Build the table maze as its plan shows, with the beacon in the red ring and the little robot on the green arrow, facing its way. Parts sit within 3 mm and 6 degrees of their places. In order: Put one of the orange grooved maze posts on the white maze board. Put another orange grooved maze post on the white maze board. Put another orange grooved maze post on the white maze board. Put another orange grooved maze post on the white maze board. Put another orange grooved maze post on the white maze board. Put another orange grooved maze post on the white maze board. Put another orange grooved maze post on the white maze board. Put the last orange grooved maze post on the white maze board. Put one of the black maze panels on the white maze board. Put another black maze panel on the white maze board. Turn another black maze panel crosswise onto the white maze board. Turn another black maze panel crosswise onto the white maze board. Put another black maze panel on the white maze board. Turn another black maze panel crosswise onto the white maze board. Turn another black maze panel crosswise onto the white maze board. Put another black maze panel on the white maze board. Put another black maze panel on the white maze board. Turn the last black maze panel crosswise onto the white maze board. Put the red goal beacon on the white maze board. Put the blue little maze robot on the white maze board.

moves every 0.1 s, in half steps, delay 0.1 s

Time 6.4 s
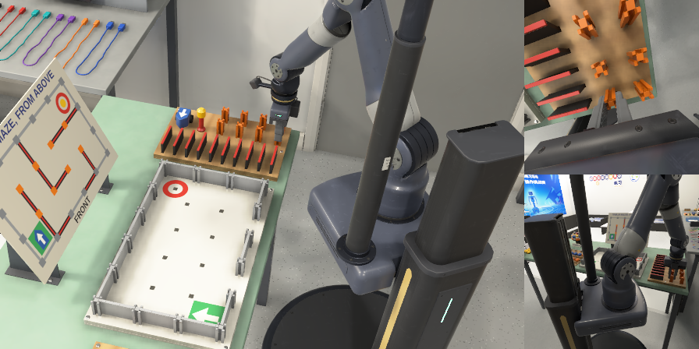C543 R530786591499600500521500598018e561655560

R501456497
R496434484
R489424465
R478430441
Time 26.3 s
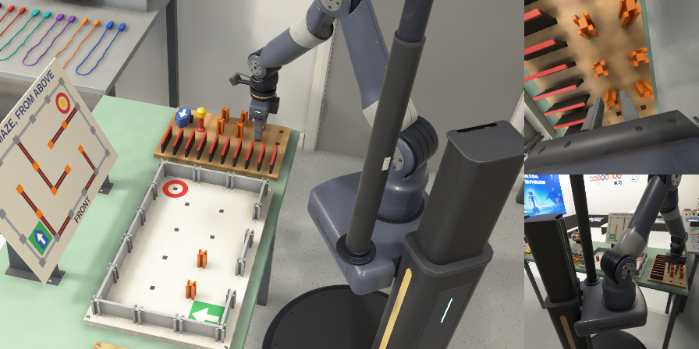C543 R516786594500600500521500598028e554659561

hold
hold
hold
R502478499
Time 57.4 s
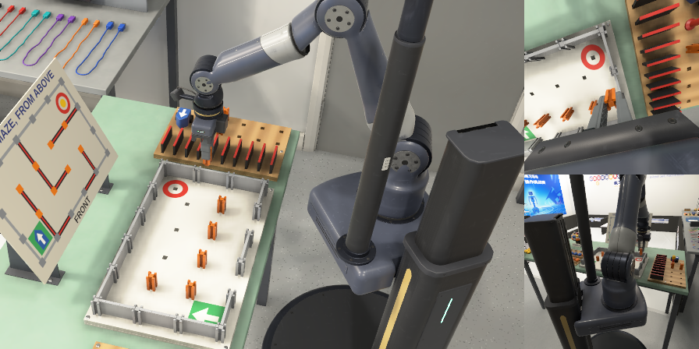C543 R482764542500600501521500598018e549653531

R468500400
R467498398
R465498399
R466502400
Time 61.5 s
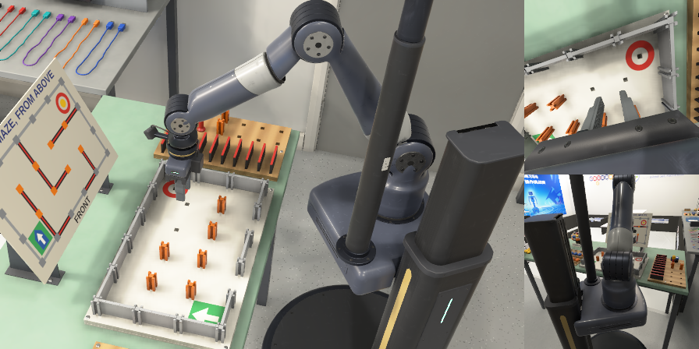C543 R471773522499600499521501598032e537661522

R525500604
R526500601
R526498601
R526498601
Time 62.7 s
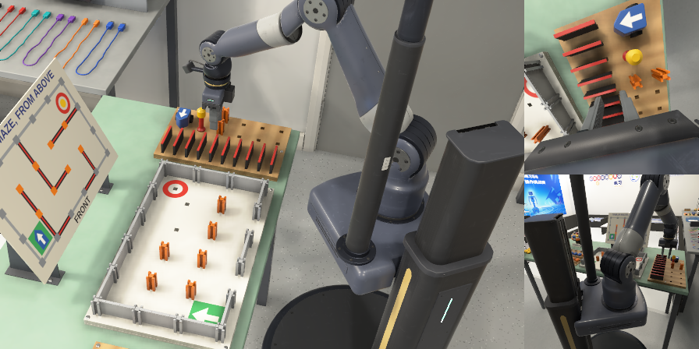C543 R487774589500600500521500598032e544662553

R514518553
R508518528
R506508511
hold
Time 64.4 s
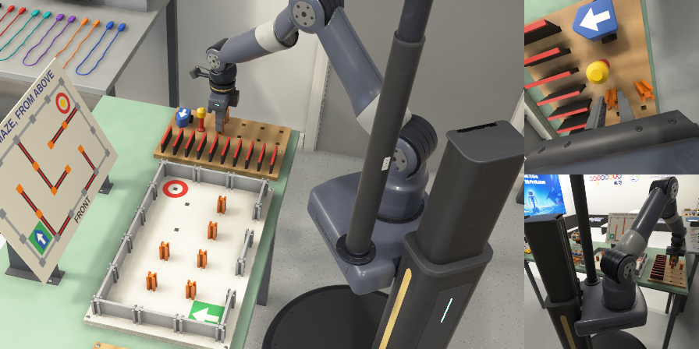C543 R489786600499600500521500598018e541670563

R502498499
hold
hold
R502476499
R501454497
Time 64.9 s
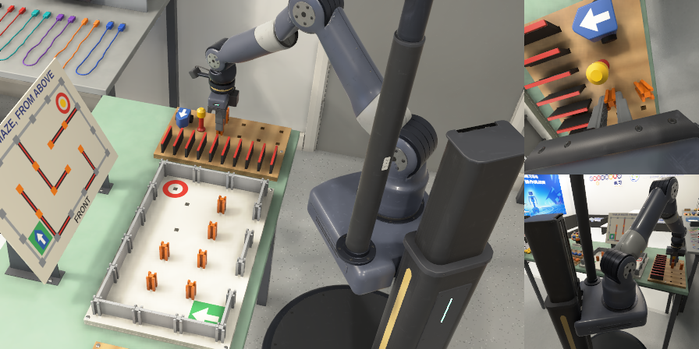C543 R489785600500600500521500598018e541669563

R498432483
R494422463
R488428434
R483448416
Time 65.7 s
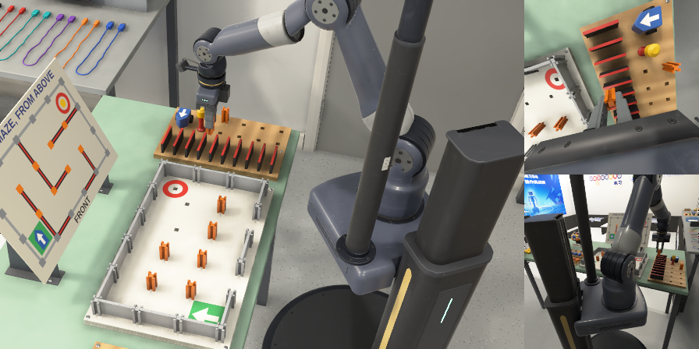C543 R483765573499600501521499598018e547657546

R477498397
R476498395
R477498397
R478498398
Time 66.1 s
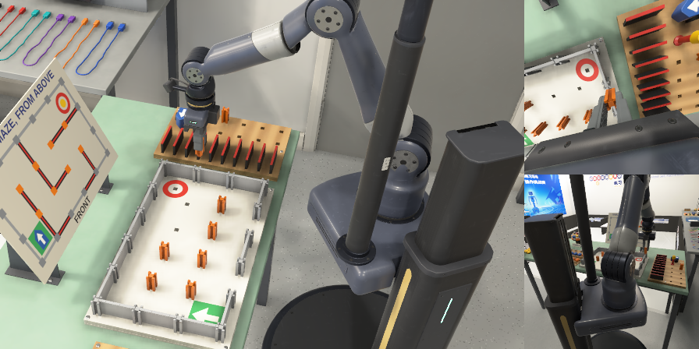C543 R477764547499600501521500598018e545656533

R477500397
R477502397
R477508397
R479518400
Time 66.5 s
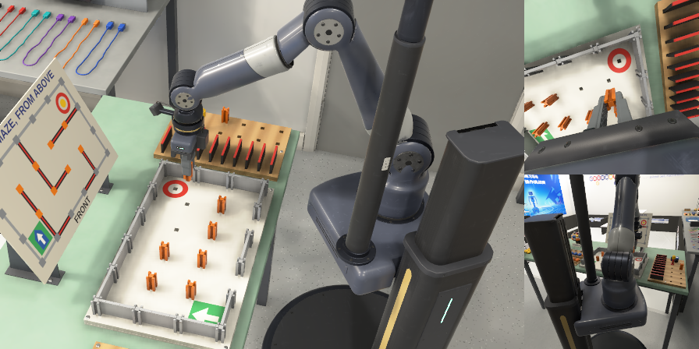C543 R472765524500600500521500598018e541658524

R480534406
R481546422
R489550449
R496544475
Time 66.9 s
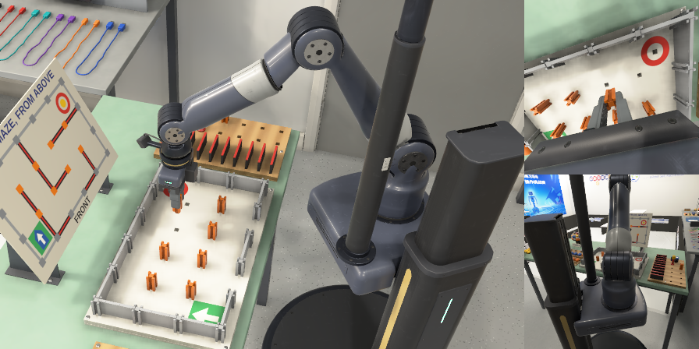C543 R468775507500600500521500598018e535664516

R501526493
hold
hold
hold
hold
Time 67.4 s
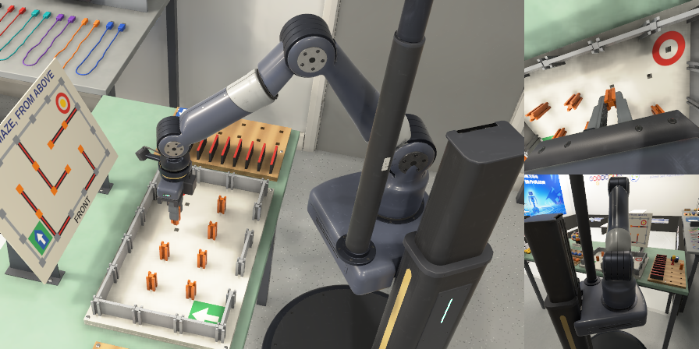C543 R468778506499600500521500598018e533665515

R501498502
R502498504
R502500504
hold
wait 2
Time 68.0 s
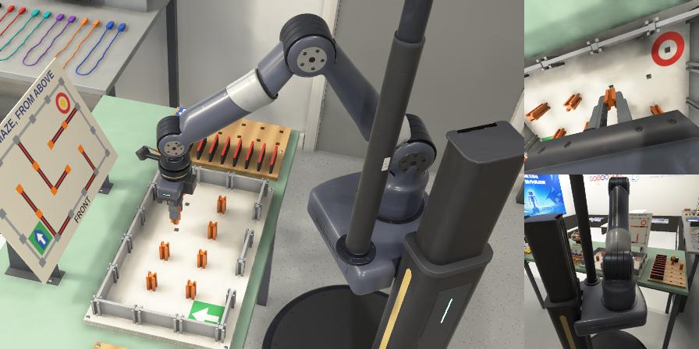C543 R468778507499600500521500598018e533665515

R503512501
R503524501
R502528499498500501500
R502524499
R501520502
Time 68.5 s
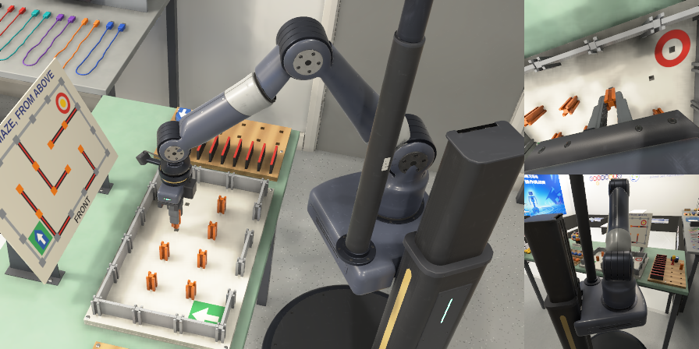C543 R468783507499600499521501598018e531667515

R501518502
hold
hold
R503502501500500500514
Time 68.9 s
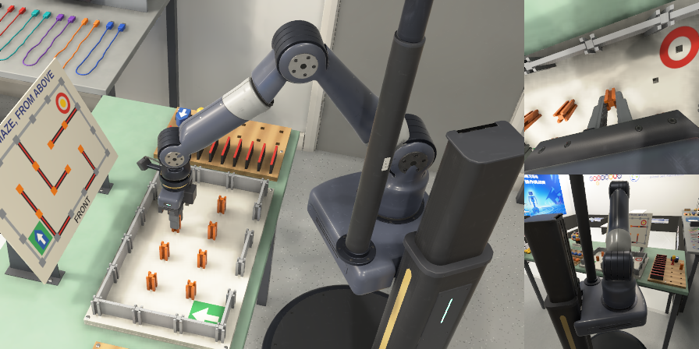C543 R468786507499600499521501598018e529669515

hold
hold
hold
R500494500
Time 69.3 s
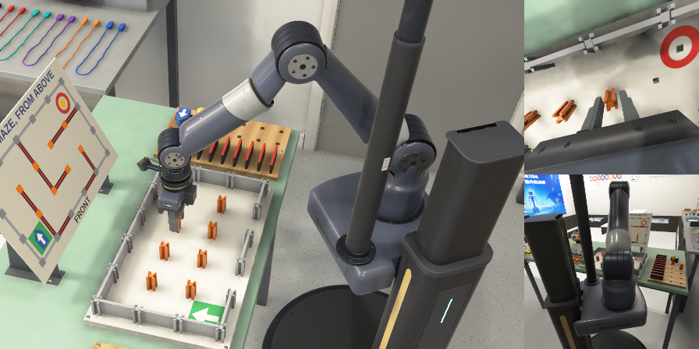C543 R468787507499600499521501598032e529669515

R500482500
R501468502
R504452503
R504442512
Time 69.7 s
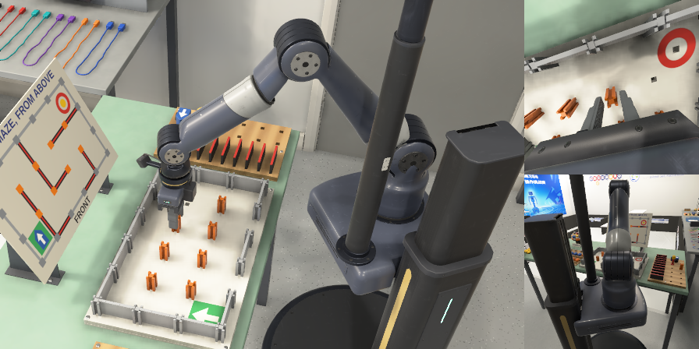C543 R468782507499600499521501598032e532666515

R512454544
R519474580
R525490600
R527498603
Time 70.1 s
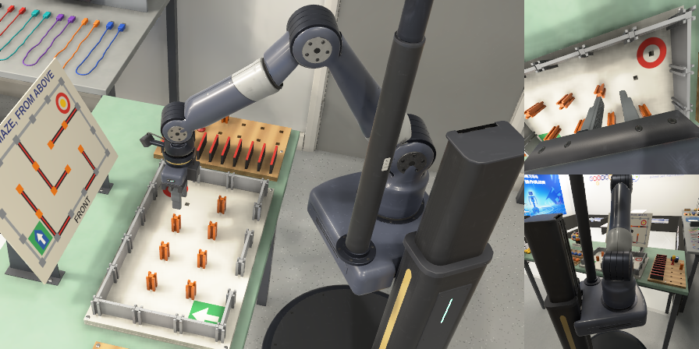C543 R470774519499600499521501598032e537661523

R527500603
R526498606
R526498606
R526498606
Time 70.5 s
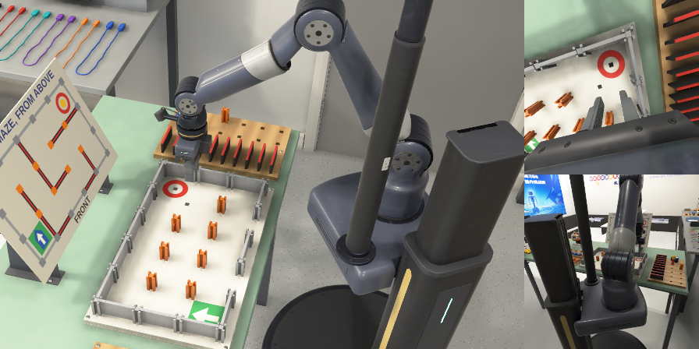C543 R476774542499600499521501598032e540659534

R526500606
R526498606
R526498606
R526498606
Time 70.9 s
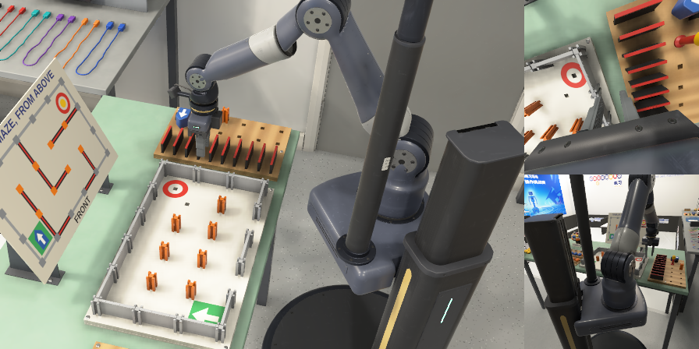C543 R481773565499600499521501598032e542660545

R526500606
R526500606
R527498603
R527498603
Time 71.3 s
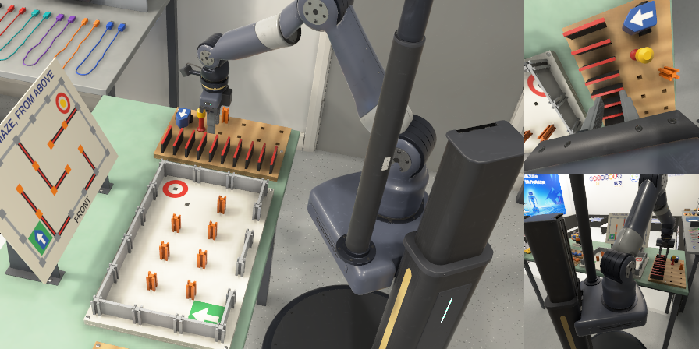C543 R486774588499600499521501598032e544663556

R526500601
R522506594503500501500
R518514572
R513520543
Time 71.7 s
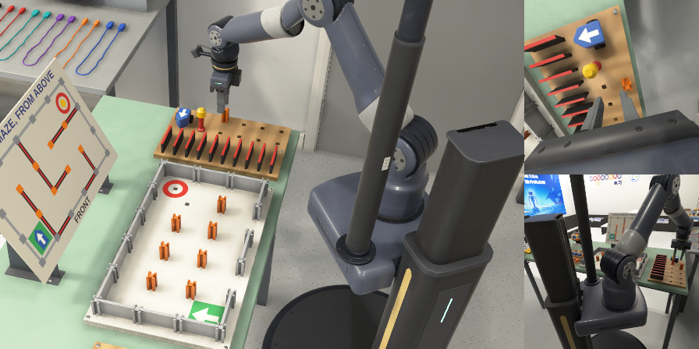C543 R491775610499600500521501598032e545668566

R508514520
R503504505
hold
hold
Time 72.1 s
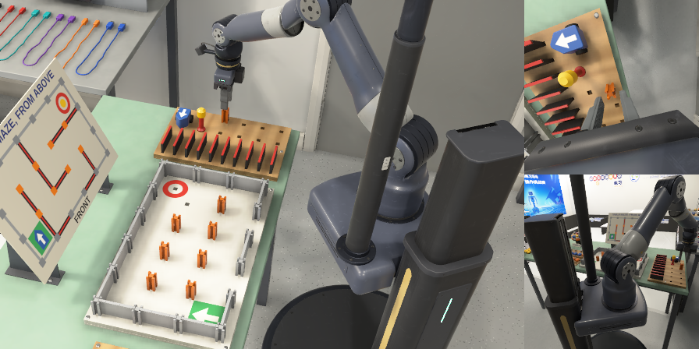C543 R492777614499600500521500598032e545670568

hold
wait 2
R503498496
hold
hold
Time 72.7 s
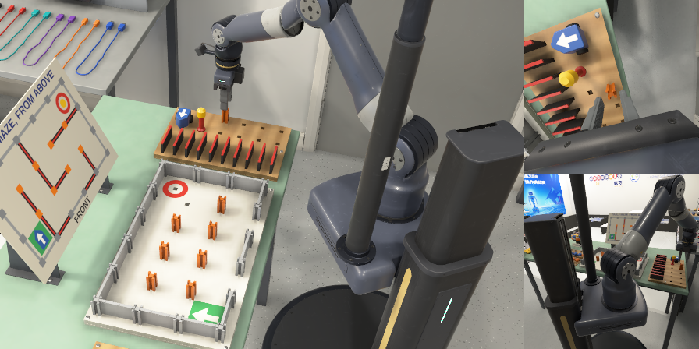C543 R492777613499600500521500598032e545670568

hold
R502522499
R504546498
R504544498
R502526499
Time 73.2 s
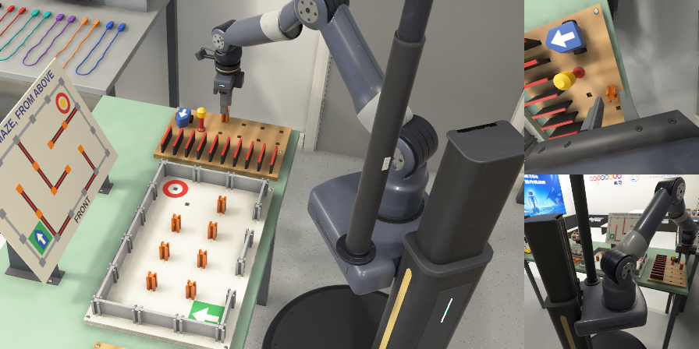C543 R492784613499600500521500598032e543673570

R502512499
hold
hold
R504498500500500500469
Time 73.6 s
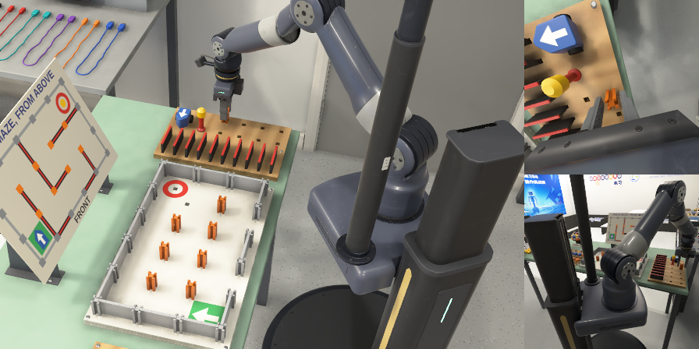C543 R492786613499600500521500598032e542674570

hold
R502498499
hold
hold
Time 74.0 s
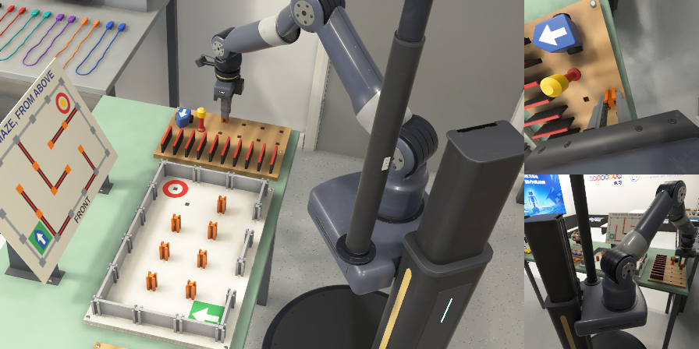C543 R492786613499600500521500598018e542674570

hold
R502476499
R502452495
R497430477
R492424455
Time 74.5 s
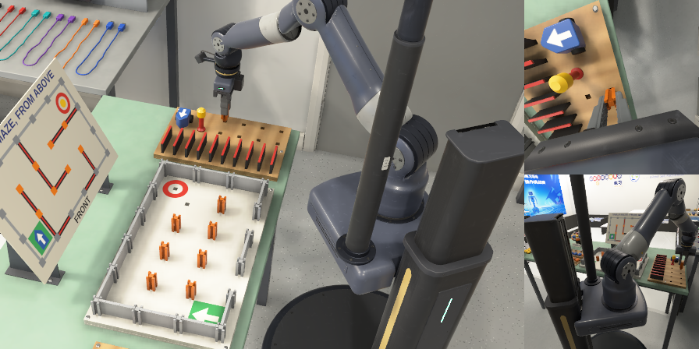C543 R492780612499600500521500598018e545669567

R485436429
R481456408
R479474396
R478486394
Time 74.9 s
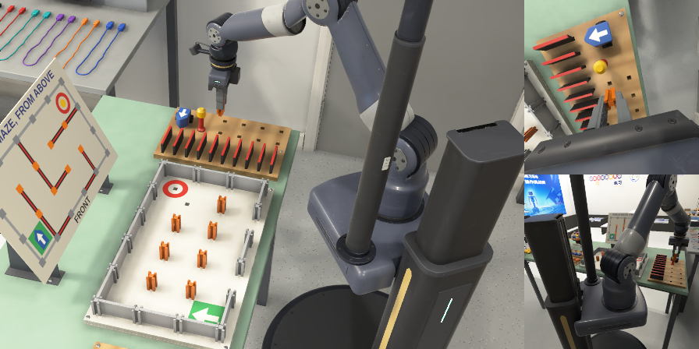C543 R489769598499600501521500598018e547662558

R476492395
R476496393
R477498392
R477500392
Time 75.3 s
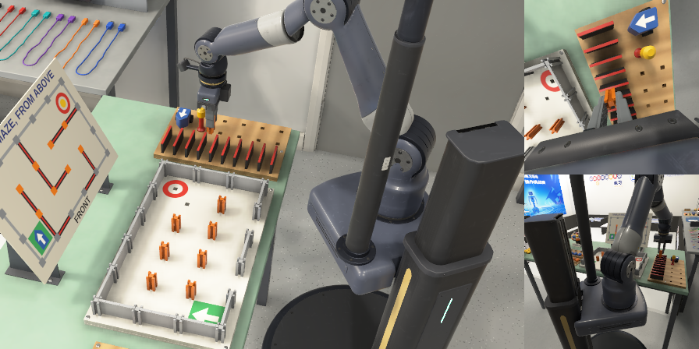C543 R483767572499600501521500598018e546657543

R476498395
R476500395
R476502395
R476506395
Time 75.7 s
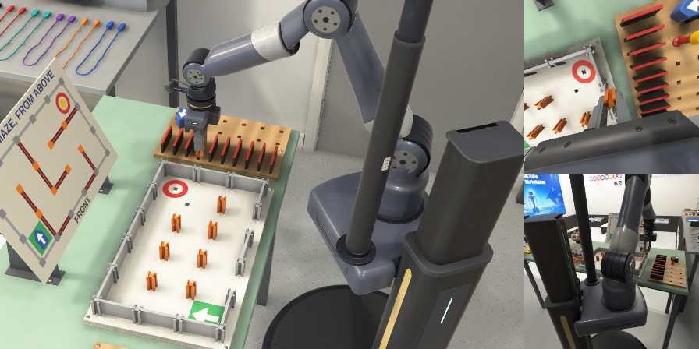C543 R477767549499600500521500598018e543657533

R478522403
R483538416
R489546449
R497544481
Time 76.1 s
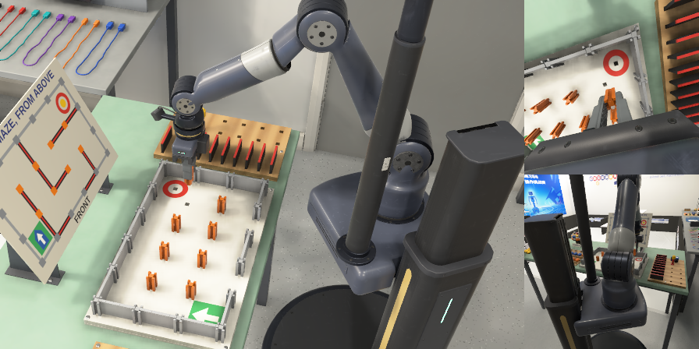C543 R473773529499600500521500598018e537661526

R501526497
R503508501
hold
hold
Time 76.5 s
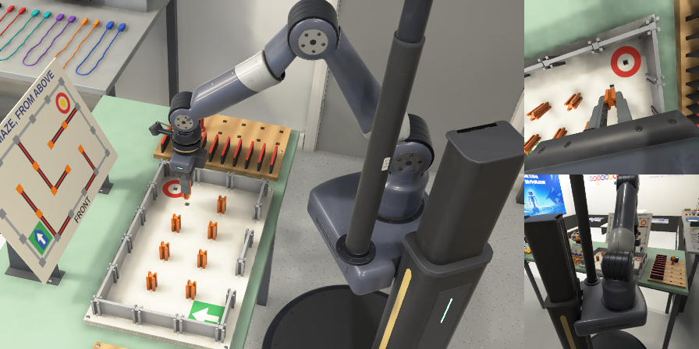C543 R472778528499600500521500598018e536662526

hold
hold
hold
R501500502
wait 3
R503512501
R503524501
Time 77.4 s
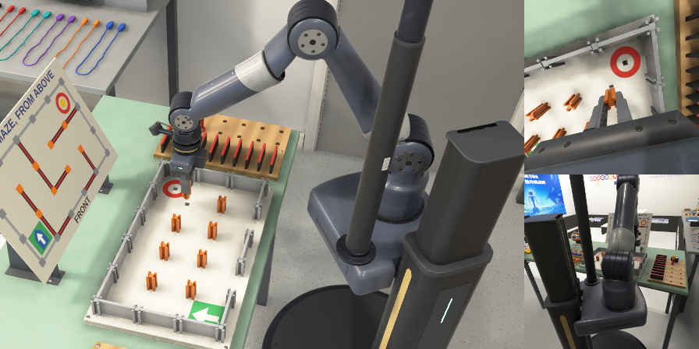C543 R472778528499600500521500598018e535663526

R503526501
R503522501
R503522501
R502518499
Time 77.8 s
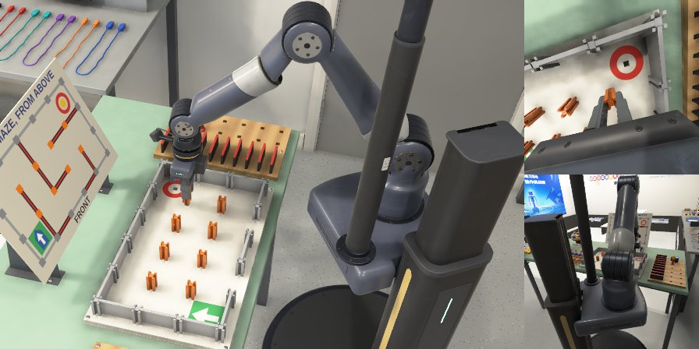C543 R472784528499600500521500598018e532665526

R501510502
hold
hold
R503502501500500500514
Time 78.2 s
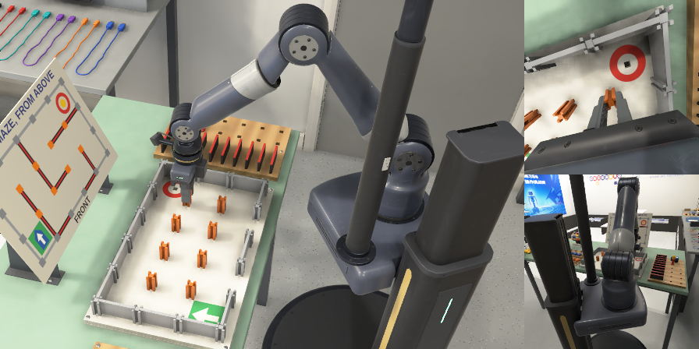C543 R472786528499600500521500598018e532666526

hold
hold
hold
R500494500
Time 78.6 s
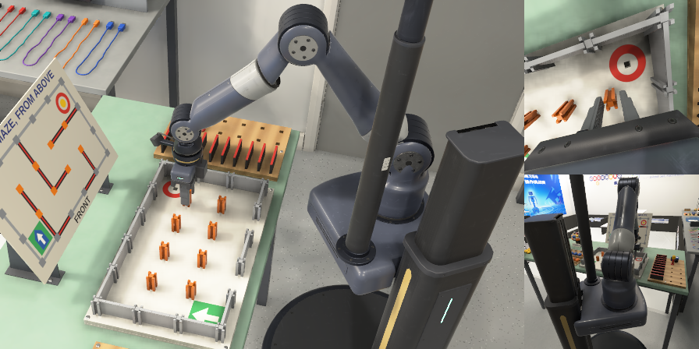C543 R472786528499600500521500598032e531666526

R500476500
R503458501500498500500
R506442503500492500500
R514438509500484500497
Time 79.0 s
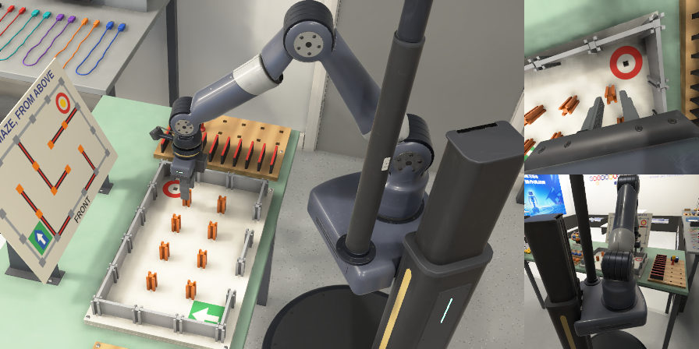C543 R473778529499600500518500598032e536662526

R529452521500474500500
R541474531500466500500
R548488536500464500500
R549496537500464500500
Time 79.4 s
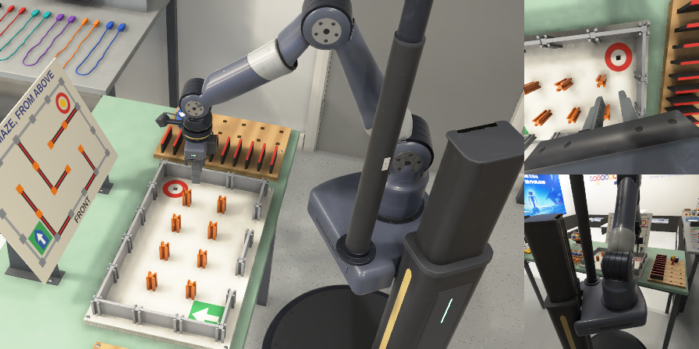C543 R480772535499600500495500600029e544656529

R549498537501464497500
R550500535501464497496
R551500537500464500500
R549498537500464500497
